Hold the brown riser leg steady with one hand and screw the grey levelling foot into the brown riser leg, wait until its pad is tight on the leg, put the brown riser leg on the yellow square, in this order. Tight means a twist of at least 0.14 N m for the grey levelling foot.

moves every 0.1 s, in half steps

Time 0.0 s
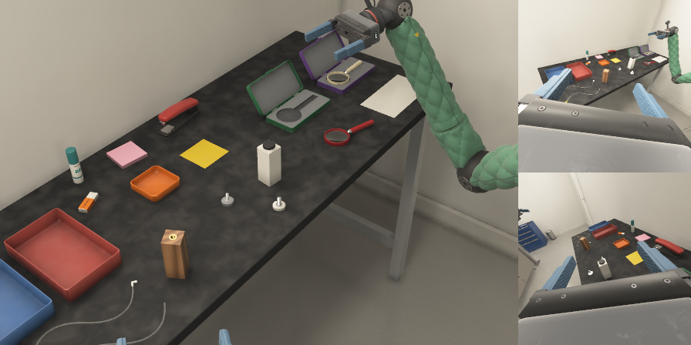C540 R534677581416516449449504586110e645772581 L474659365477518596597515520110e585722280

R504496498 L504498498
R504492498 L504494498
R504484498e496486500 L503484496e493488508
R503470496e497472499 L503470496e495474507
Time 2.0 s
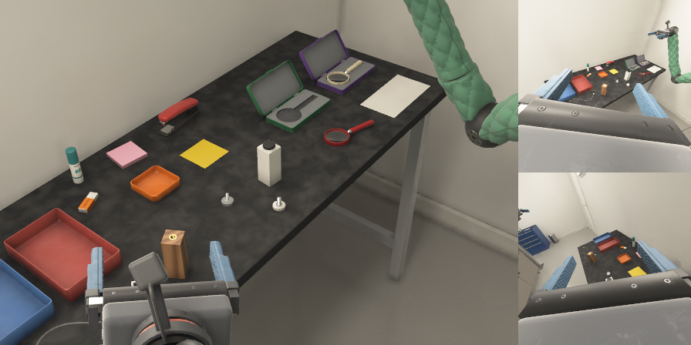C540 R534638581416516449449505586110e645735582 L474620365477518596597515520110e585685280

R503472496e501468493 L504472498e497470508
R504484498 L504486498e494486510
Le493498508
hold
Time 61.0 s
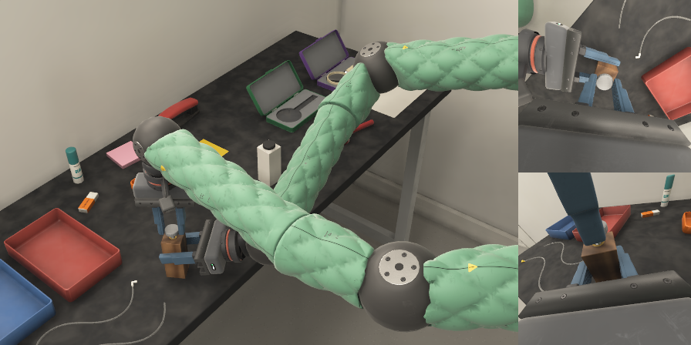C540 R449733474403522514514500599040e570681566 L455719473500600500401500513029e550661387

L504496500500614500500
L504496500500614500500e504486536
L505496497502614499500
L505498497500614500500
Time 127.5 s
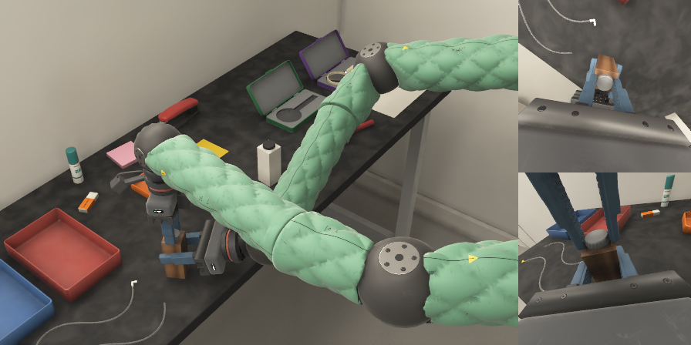C540 R449733473403522514514500599040e570682566 L455723473500600500522500598029e550659387

L504496500500606500515e508496539
L505496497500572500508
L505496497500530500500e505488538
L504496498502506499500
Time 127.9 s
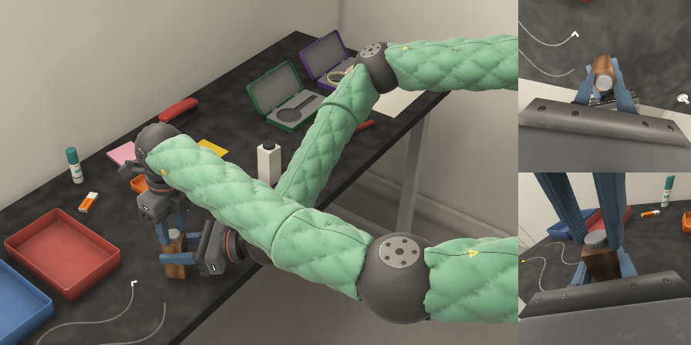C540 R449733473403521514514500599040e570682566 L455723473500600500560500580037e550657386

L503494496
L505496497500500500500
hold
L504496498
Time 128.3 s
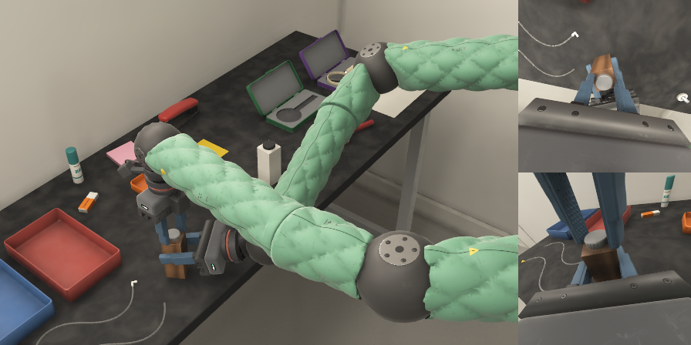C540 R449733473403521514514500599040e570682566 L455722473500600500561500580037e549656386

hold
hold
hold
L504496498500454500500
L504496498500410500500
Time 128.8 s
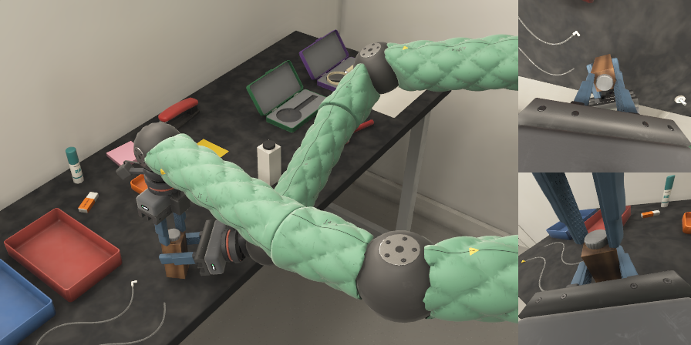C540 R449733473403521514514500599040e570682566 L455722473500600500550500587037e549656387

L506496499500392500500e509508540
L505496497501386502500
L503494496501386502500
L504496498500388500500e509506542
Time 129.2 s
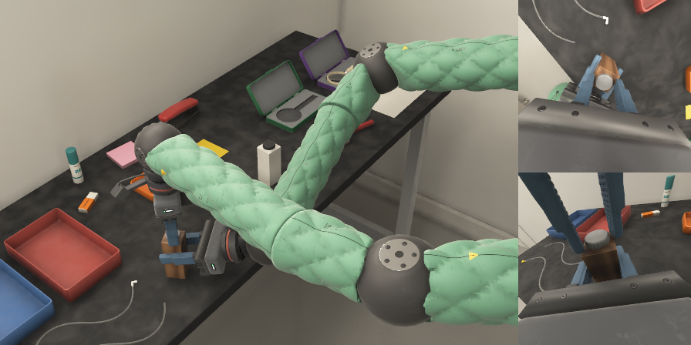C540 R449733473403521514514500599040e570682566 L455722473500600500473500596037e550658386

L504496498500386500500
L504494498500388500500
L505496497500388500500e510508539
L505496497500388500500
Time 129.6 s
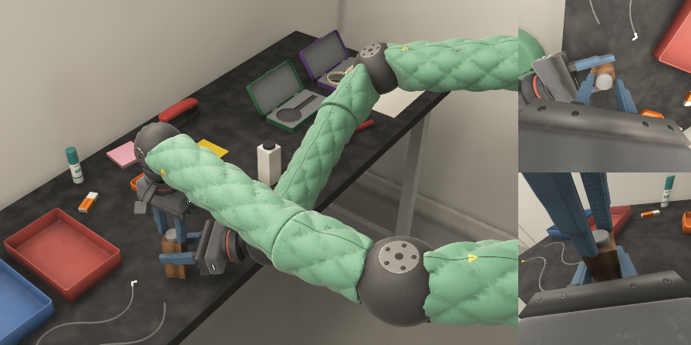C540 R449733473403521514514500599040e570682566 L455722473500600500416500555037e550659387

L503496496500388500500
L504496498502388499500e509504540
L506496499500388500500
L504494498500388500500
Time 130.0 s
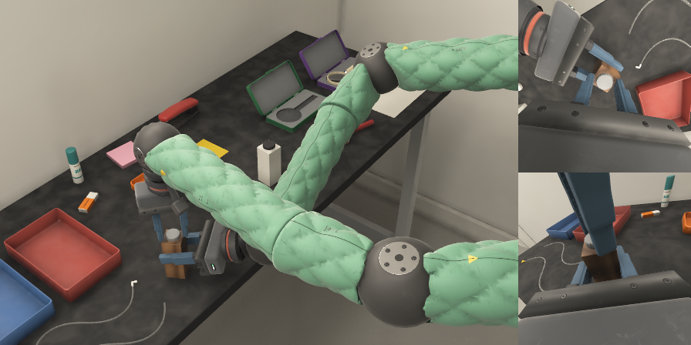C540 R449733473403521514514500599040e570682566 L455722473500600500406500466037e550659387

L505498497500388500500
L503496496501386502500e507504537
L505496497500386500500
L504494498500390500500
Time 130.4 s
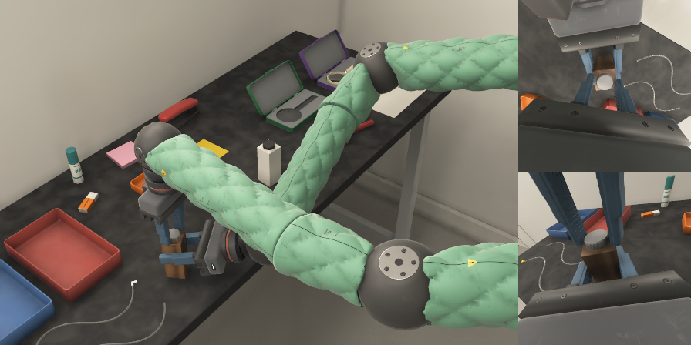C540 R449733473403521514514500599040e570682566 L455722473500600500461500408037e550660387

L505498497500388500500
L504496498501388502500e505502538
L504496498501390502500
L503494496500394500463
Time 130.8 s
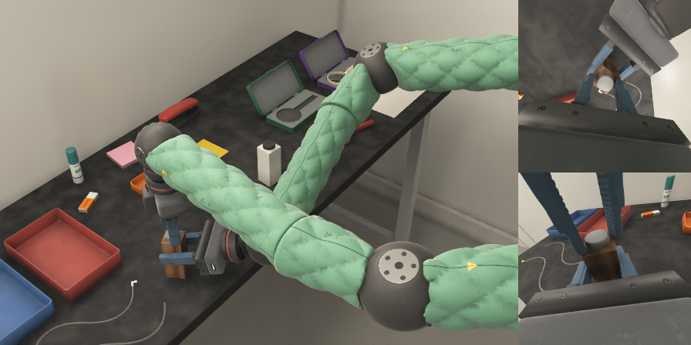C540 R449733473403521514514500599040e570682566 L455722473499600500539500408037e551662387

L505496497502434499500
L505496497500486500500
L504496498500544500500
L504496498500588500500e505486538
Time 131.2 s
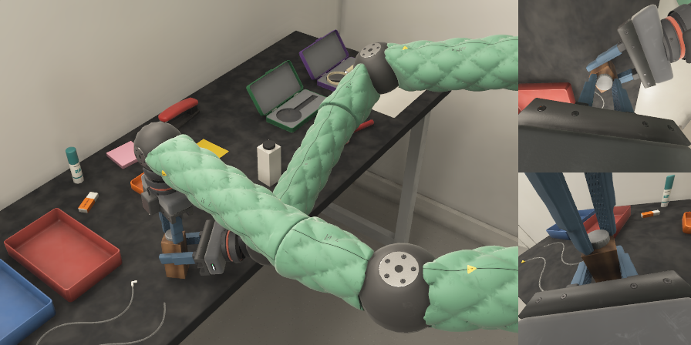C540 R449733473403521514514500599040e570682566 L455722473500600500553500415029e551663388

L504496498501606502500
L504496498501612502500
L504496498500612500500
L504496498500612500500e504490540
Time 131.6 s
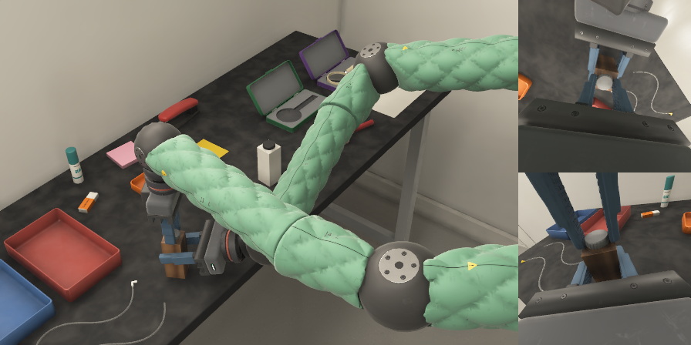C540 R449733474403521514514500599040e570682566 L455722473500600500477500403029e550661387

L504496498500612500500
L504496498500612500500
L504496498500610500500
L504496500502610499500e506492539
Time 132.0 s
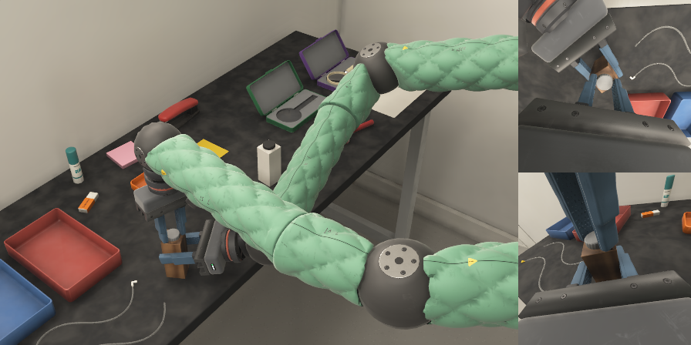C540 R449733474403522514514500599040e570682566 L455722473500600499413499450029e550660387

L504496500502610499500
L504496500500610500500
L504496500500612500500
L504496500502608499500e506496539
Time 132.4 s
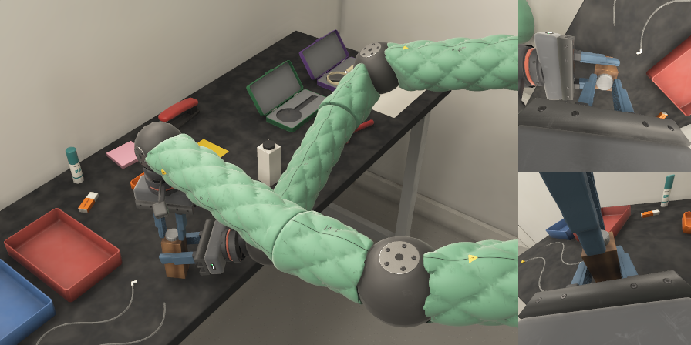C540 R449733474403522514514500599040e570682566 L455722473499600499404500529029e550659387

L505496497502590499500
L505496497500568500500
L504496498500558500500
L504496500500558500500
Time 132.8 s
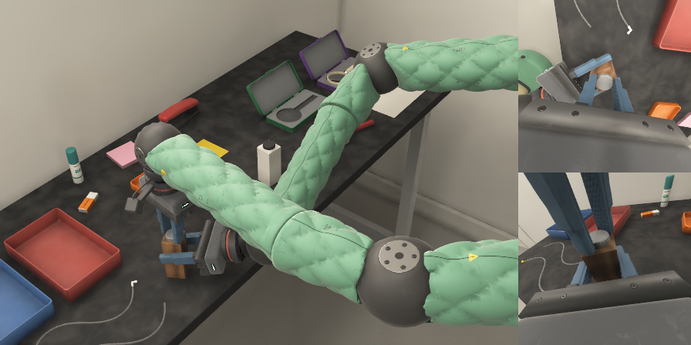C540 R449733473403521514514500599040e570682566 L455722473499600500430500572029e550658386

L504496500500558500500
L504496498500558500500e507496541
L504496498500558500500
L504496498500558500500
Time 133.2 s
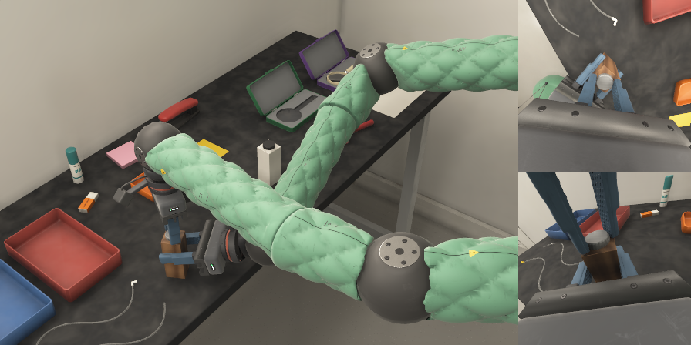C540 R449733474403521515515500599040e570682565 L455722473500600500469500595030e550657386

L505496497502560499500
L504496498502560499500
L504496498500558500500
L504496500501556502500
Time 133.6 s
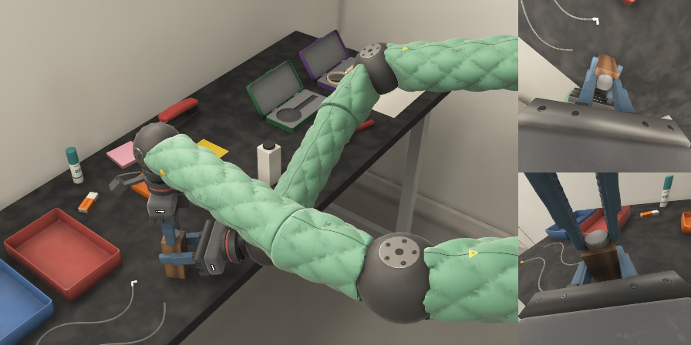C540 R449733474403521515515500599040e570682565 L455722473500600500510500599030e550657387

L504496498501536502500
L504496498500516500500
hold
hold
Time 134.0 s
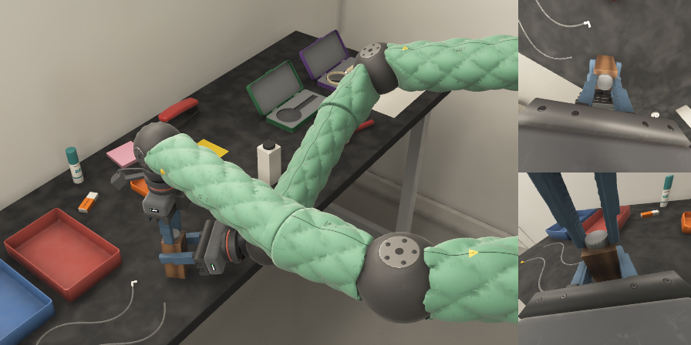C540 R449733474403521514515500599040e570682566 L455722473500600499526500597029e550657387

L505496497501500502521
hold
hold
hold
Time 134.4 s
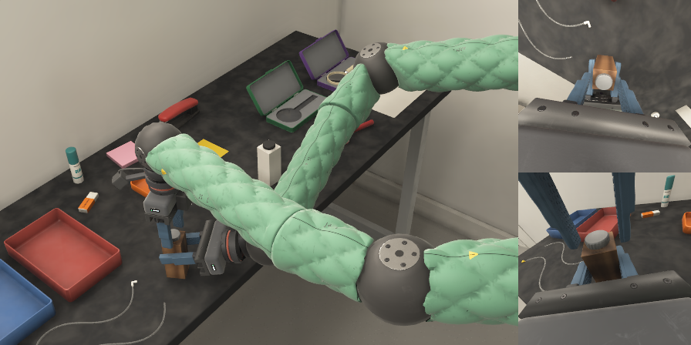C540 R449733473403521514514500599040e570682566 L455722473500600500526500597050e550657386

L504492498
L503474496e502484537
L503456492503500501500
L503444479508494507500
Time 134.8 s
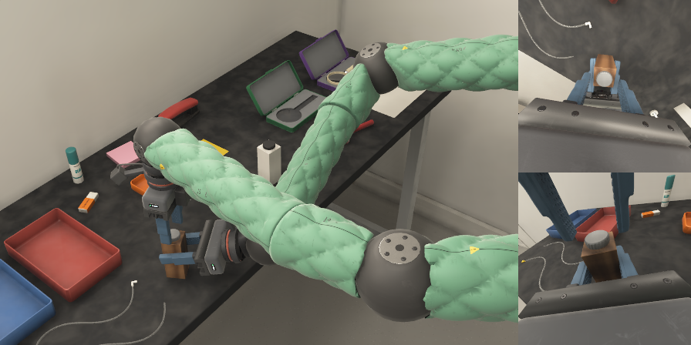C540 R449733473403521514514500599040e570682566 L455718472499600500526500597050e549654384

R504492498 L507446463512488514500
R503474496 L506456448516484519500
R501450497 L506466444519482520500
R502420499e492468506 L507472441520480522500
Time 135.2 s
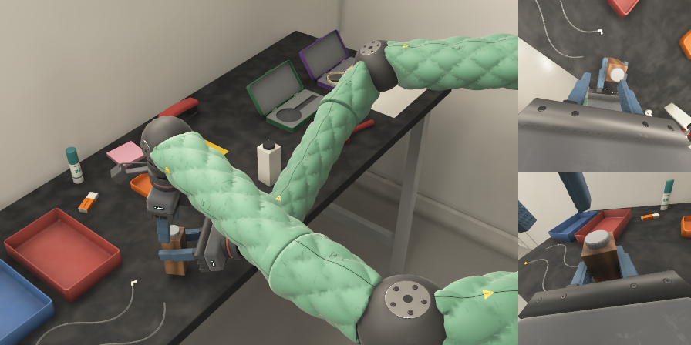C540 R449730473403521514514500599040e570680567 L455710465488599508518494598050e547653362

R502400504e492456511 L508470443520480523500
R503398521e500452522 L508468443520480523500
R505412542500498500500e515460535 L507468441521480521500
R505444569500494500500e533470549 L507470441520482522500
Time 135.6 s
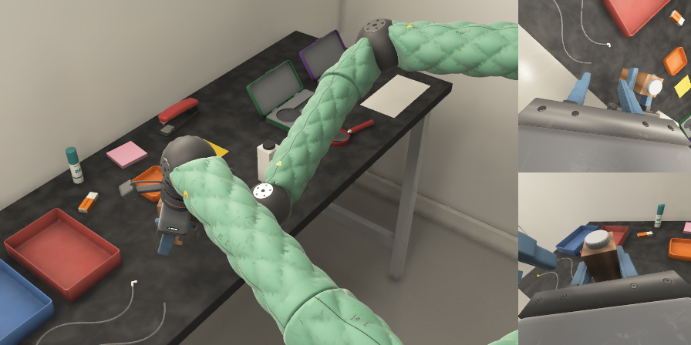C540 R450709478403521513513500599040e572670574 L456704451468592521504479598050e550655338

R505472591500494500500e546476558 L506470439520482522500
R505490602501494502500e551480558 L506472439520480522500
R505496605501494502500 L505470437520480523500
R505498602500494500500 L507468437520480523500
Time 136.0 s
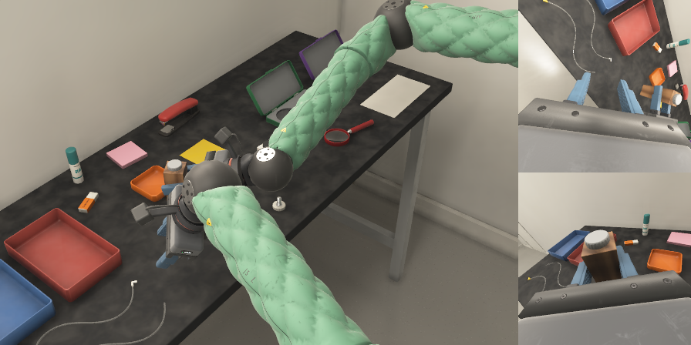C540 R450706498403521509509500600040e584664587 L456698439450582528495465594050e556658319

R507496601500494500500 L508470438520482522500
R506496604500494500500 L507474450515484517500
R507496606500492500500 L504478462512488514500
R506496604500492500500 L502488481
